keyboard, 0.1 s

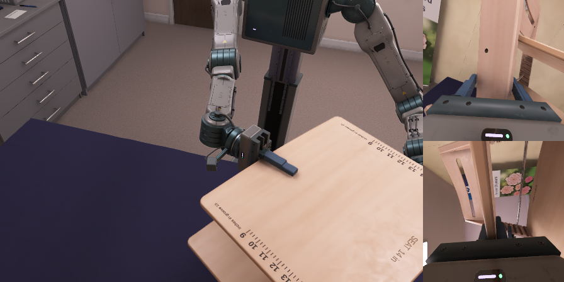R 178 543 499, 75 -1 -66, 1 100 0, 10. L 511 639 469, -28 4 -96, -90 -35 25, 75. Camera 1067, 2 67 74, 100 -2 0

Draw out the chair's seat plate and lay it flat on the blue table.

R> r1 x10 L> x10
